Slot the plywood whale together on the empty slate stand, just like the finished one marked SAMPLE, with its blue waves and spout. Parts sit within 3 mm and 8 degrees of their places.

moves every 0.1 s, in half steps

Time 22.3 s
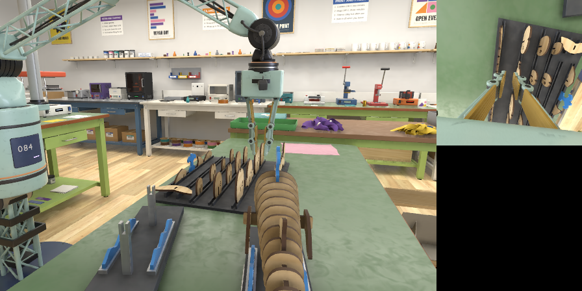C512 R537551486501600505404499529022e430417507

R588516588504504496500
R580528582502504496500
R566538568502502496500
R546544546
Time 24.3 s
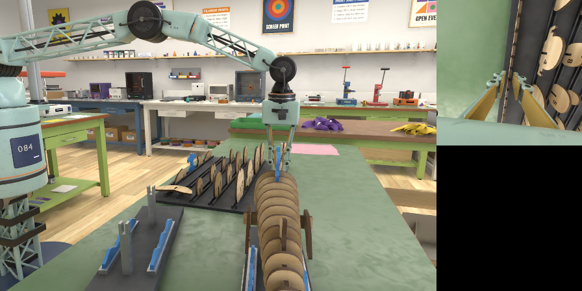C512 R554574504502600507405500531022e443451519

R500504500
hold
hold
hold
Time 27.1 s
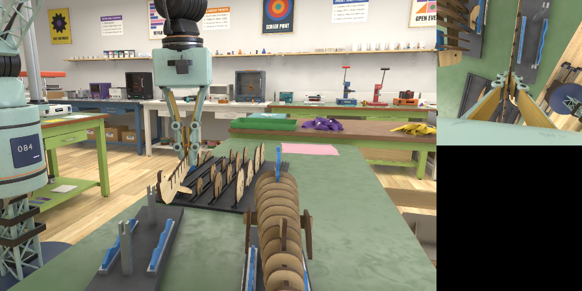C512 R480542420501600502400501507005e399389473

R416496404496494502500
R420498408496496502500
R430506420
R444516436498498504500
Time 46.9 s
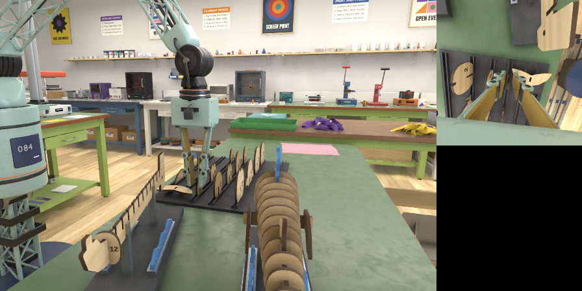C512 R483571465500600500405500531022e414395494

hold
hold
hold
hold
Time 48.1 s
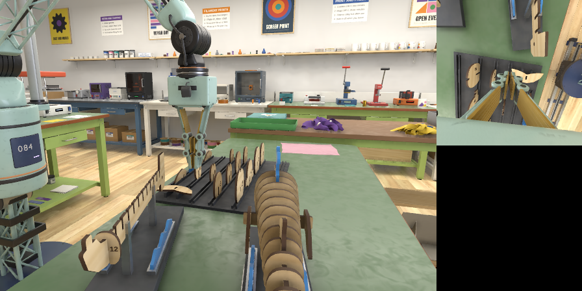C512 R483554460500600500404500528004e408386494

R480448392502468502500
R478462382502450500500
R478472382500436500500
R478478386498430500500
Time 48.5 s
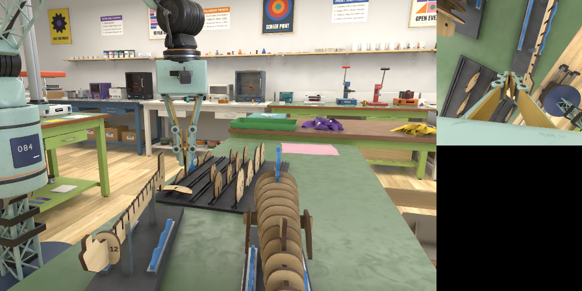C512 R478547438500600502400500496004e401385481

R480478388496430500500
R480478388496430500500
R478478390498430500500
R478478390498430500500
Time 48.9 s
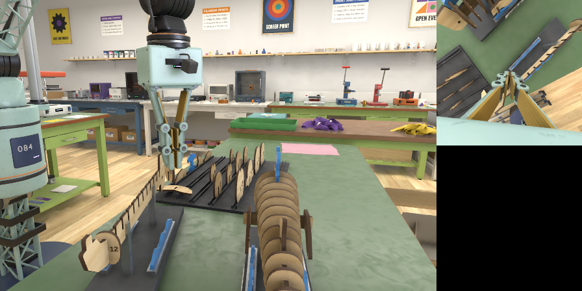C512 R473541412500600502419501441004e396389469

R480478390496430498500
R480478390496430498500
R480478390498430498500
R480478388498430500500
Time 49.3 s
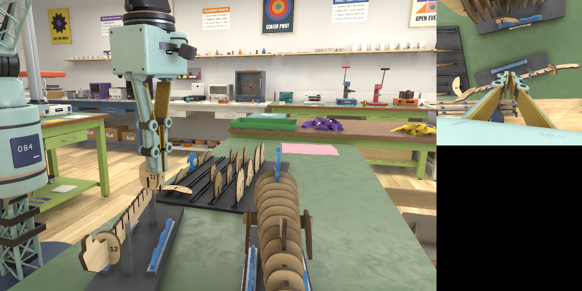C512 R469536389500600502460502409004e391394457

R478480386498436500500
R478486386496444498500
R480494394496462498500
R484502412496480498500
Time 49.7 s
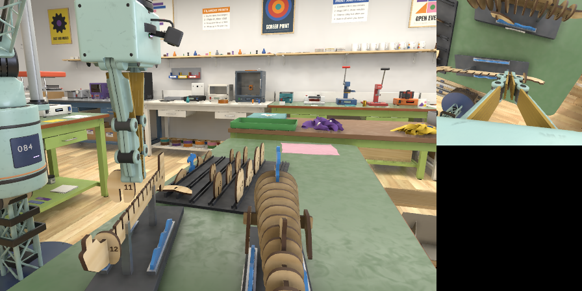C512 R465533366500600502494502400004e388405445

R492516440496492500500
R494524464
R498526486
R500518498
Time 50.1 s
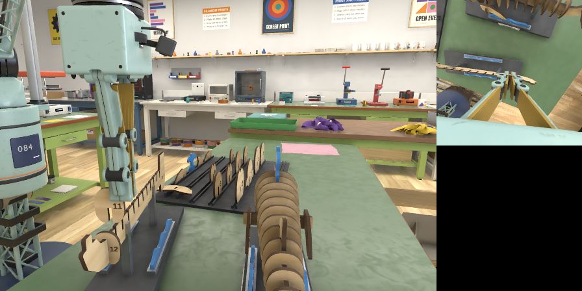C512 R463537359500600501496501400004e387412439

R502508502
hold
hold
hold
R502502500
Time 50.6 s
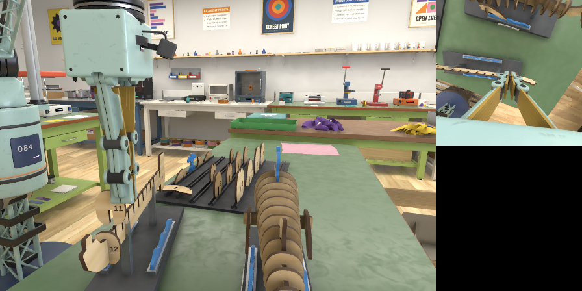C512 R464538359500600500496500400004e387412440

R502504500498500500500
R502508502
R500510502
R500510500
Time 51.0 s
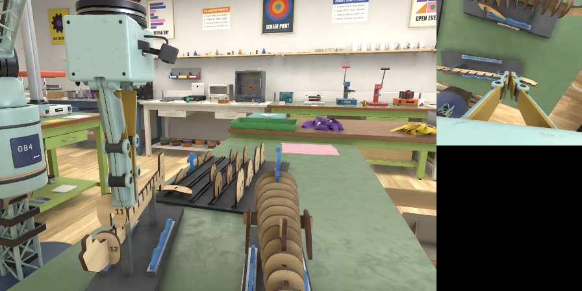C512 R464540360500600499496499400004e388412440

R500510498
R500512500
R500514500
R500512500
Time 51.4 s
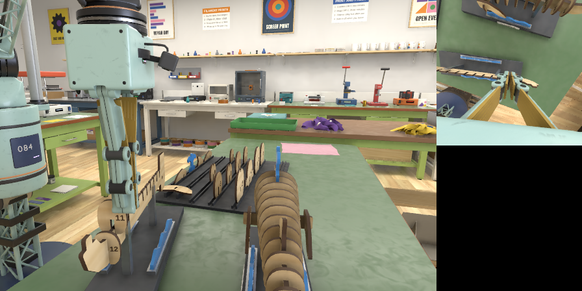C512 R464542360500600499496499400004e388413440

R500510500
R500512500
R500512500
R500512500
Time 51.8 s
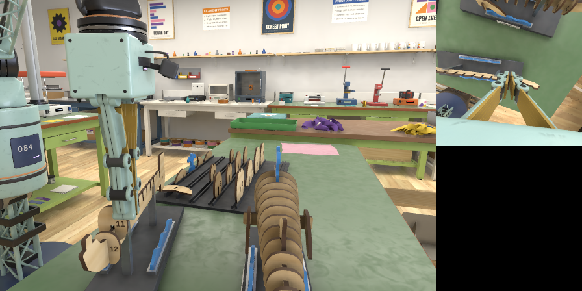C512 R464545360500600499496499400004e389415439

R500510500
R500510500
R500510500
R500512500
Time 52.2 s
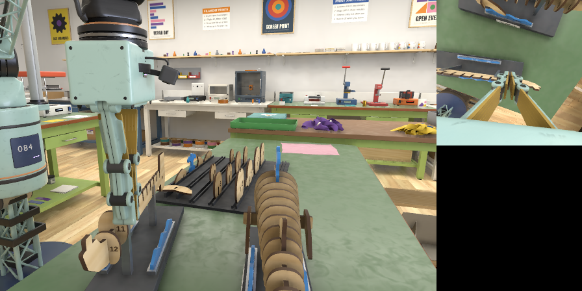C512 R464547360500600499496499400004e389416439

R500514500
R500512500
R500510500
R500512500
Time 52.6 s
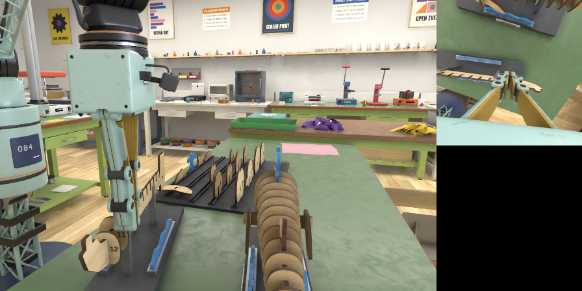C512 R464549360500600499496499400004e389417438

R500514500
R500510500
hold
hold
hold
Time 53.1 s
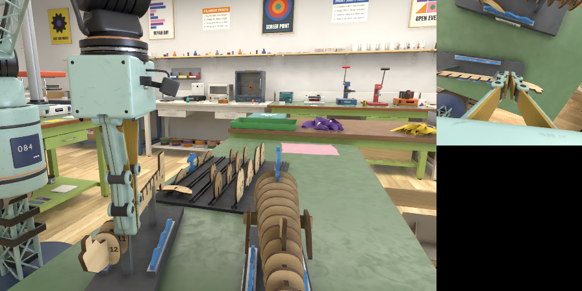C512 R464551360500600499496499400004e390418438

R500502502500500500510
R500502500500500500507
R500502500
hold
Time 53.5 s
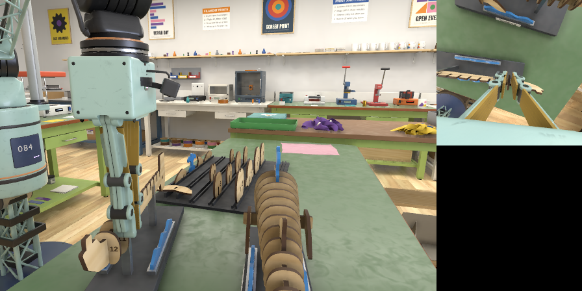C512 R464551360500600499496499400013e390418438

R500494500
R500482500
R500468502
R500456504
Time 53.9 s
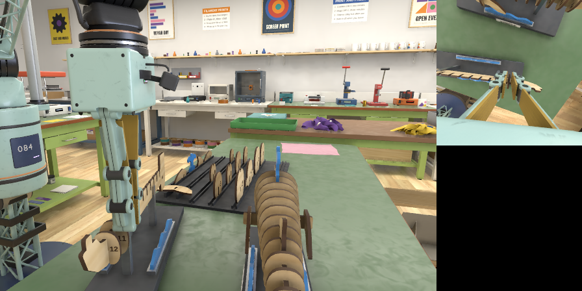C512 R464548360500600499496499400013e389416439

R506448524
R514442554
R522454588500496502509
R528474612500492502500
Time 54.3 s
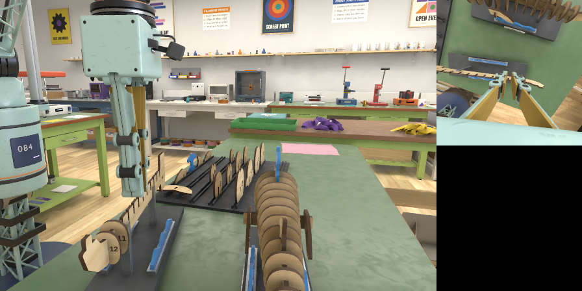C512 R466537370500600499497499400013e389404447

R534496624502488502500
R534508626502484502500
R532514626502478502500
R532514626502474502500
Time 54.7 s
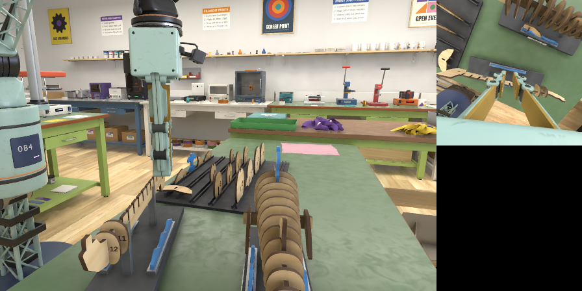C512 R473538397500600498509498400022e394393462

R532514626504472500500
R532514626504470500500
R532516626504470500500
R534514626504470502500
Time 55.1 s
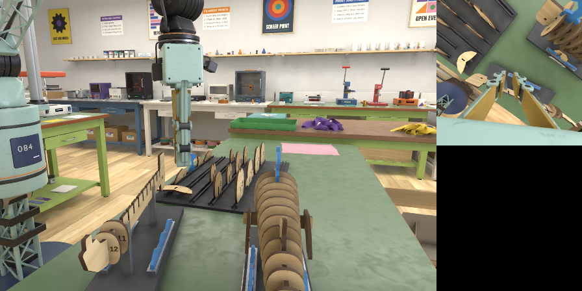C512 R480541423500600498530498405022e399387476

R532514626504470502500
R532516624504470500500
R532516624504470500500
R532514624504470500500
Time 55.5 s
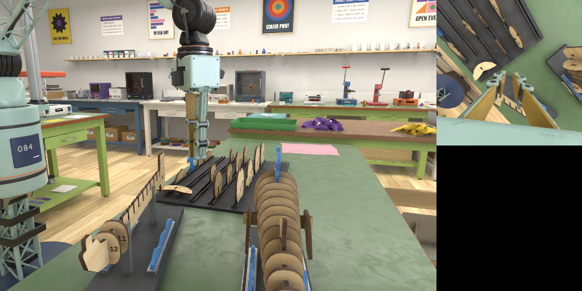C512 R487544450500600498550498414022e405384490

R532514626504470500500
R532514626502470500500
R532514626502470500500
R530516626504470500500
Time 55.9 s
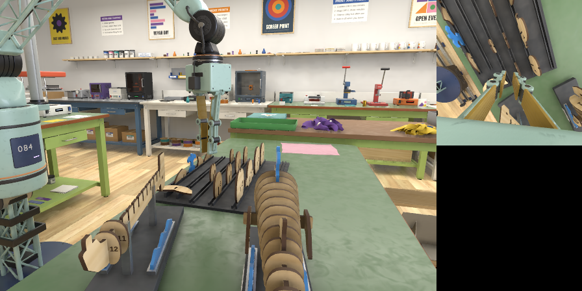C512 R494547476500600498568499427022e410384506

R532514624504470500500
R534516624504470500500
R534514624504470500500
R532514624502470500500
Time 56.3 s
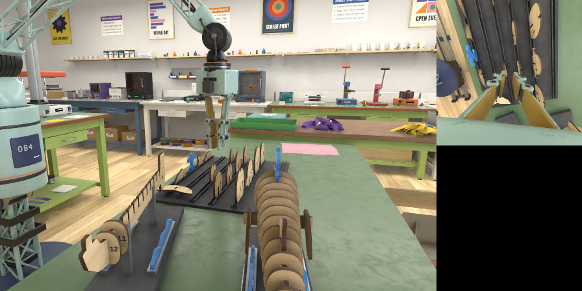C512 R500551503500600499583500444022e416386521

R532516626502472498500
R532516626504474498500
R532516624504476498500
R532516624504480500500
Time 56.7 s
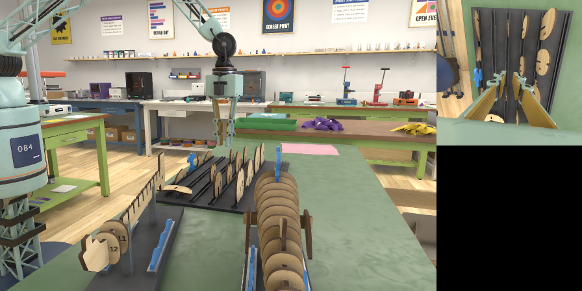C512 R507554529500600499592500461022e421389537

R530518618502486500500
R526520606502490498500
R522520588
R518520566504498498500
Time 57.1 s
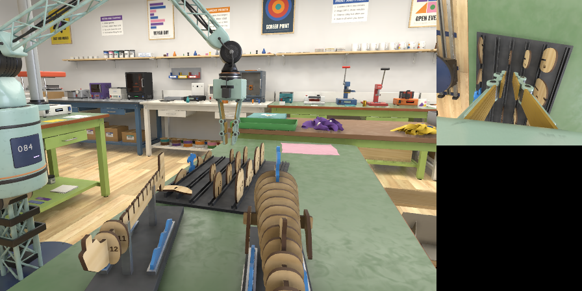C512 R513558552500600499595500469022e425395551

R512524540
R504524516
R500514502
R500506498
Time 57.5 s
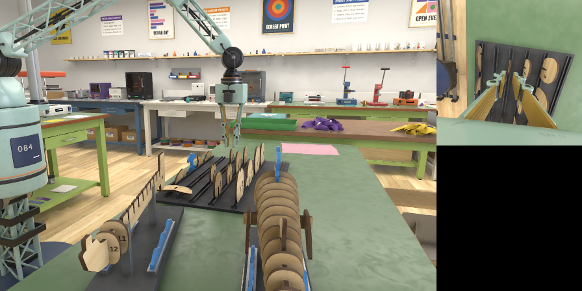C512 R514562558499600499595500469022e427399554

hold
hold
hold
R500510500
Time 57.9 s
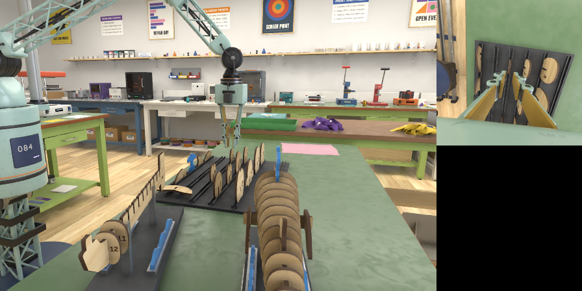C512 R514562557500600500595500469022e426398553

R498520500
R498532500
R498534498
R498528498
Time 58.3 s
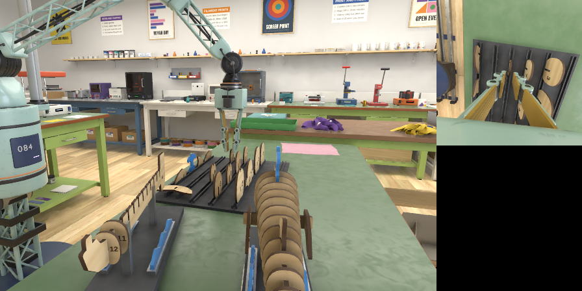C512 R514568557500600500595500469022e428402553

R498516500500500500478
R500506500
hold
hold
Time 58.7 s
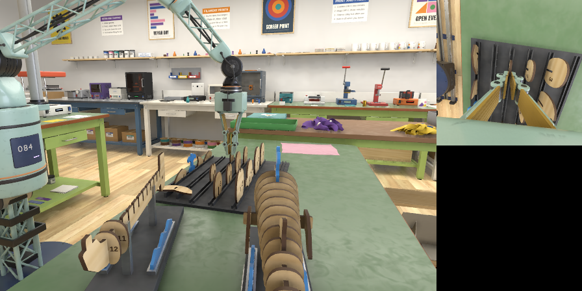C512 R514570557500600500595500469007e429403553

hold
hold
R500498502
R500486502
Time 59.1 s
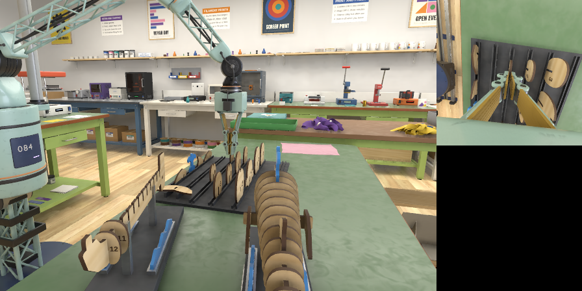C512 R514570557500600500595500469004e429403553

R500470500
R500440500
R498418492
R486418454500510502500
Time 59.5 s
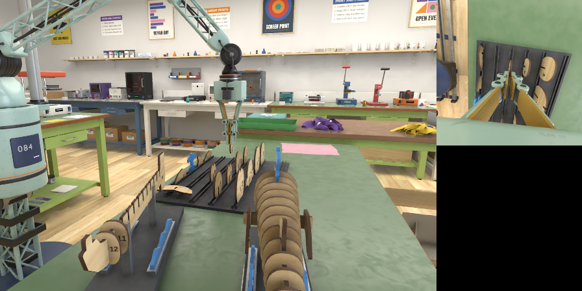C512 R513556556501600500595499468004e425396553

R478438410500522504500
R470462380502538506500
R466476370500554508500
R468484372498570508500
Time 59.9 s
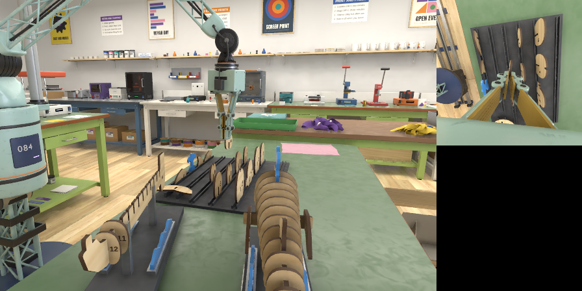C512 R507548531498600501580502440004e419387539

R468488376496580508500
R468490382494586508500
R470490390494586508500
R472490394494586508500
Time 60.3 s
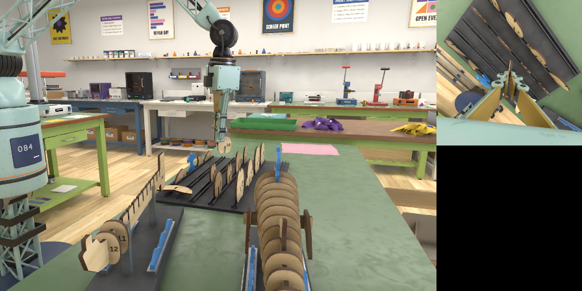C512 R501546510495600502536504407004e417386524

R472490394494586506500
R472490392492586506500
R474488394492586506500
R474490394492586506500
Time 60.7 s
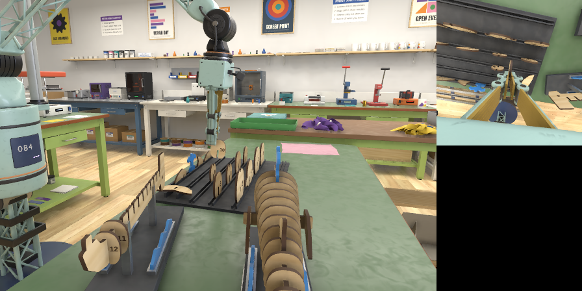C512 R495543485492600503466500406004e413386510

R472492394492586506500
R472490394492586504500
R472488394492586504500
R472490394492586504500
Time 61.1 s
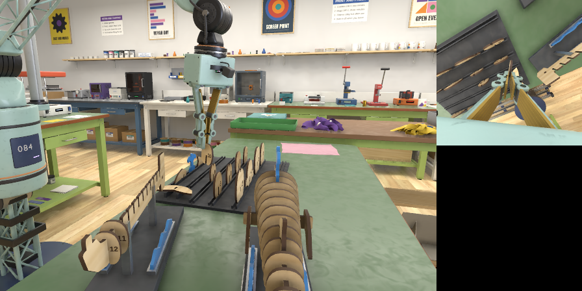C512 R489541462491599505416495445004e409387497

R472490394492586504500
R474490394492586504500
R474488394492586504500
R472490394490586504500
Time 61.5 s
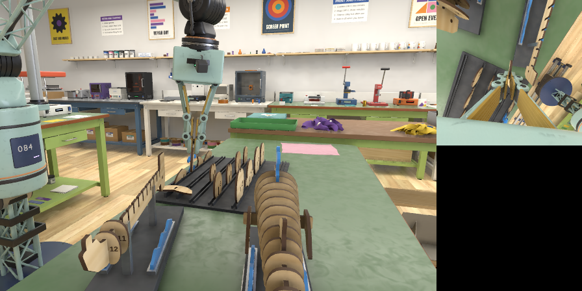C512 R483539440491599506401491507004e405389484

R472490394490584504500
R472490394490584502500
R474490394492584502500
R472490394492584502500
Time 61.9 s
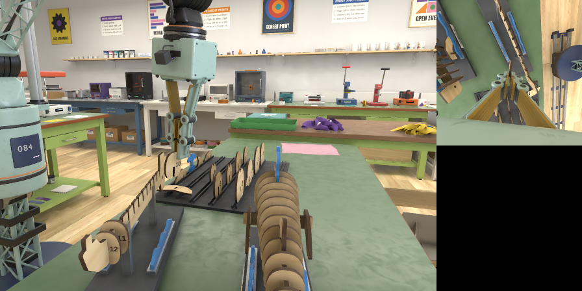C512 R477537417493600506424490564004e400392471

R472490392490584502500
R472488388490584500500
R470488382490582500500
R468490376490572498500
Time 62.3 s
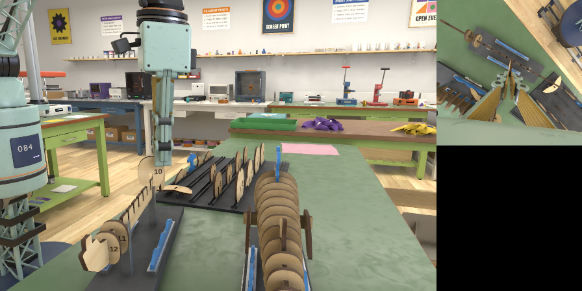C512 R471534393495600505475494597004e394397459

R468492376490560496500
R470494390490544494500
R478500408490528494500
R484506432492514496500
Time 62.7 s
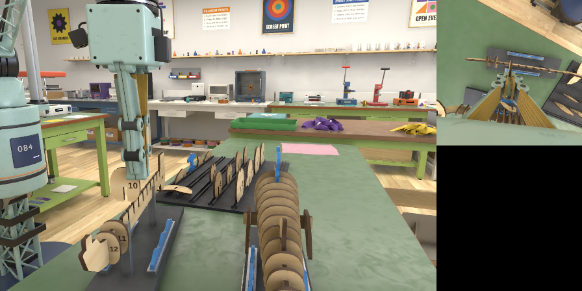C512 R465533371499600502504498600004e388403447

R490512454
R496518480
R500516496
hold
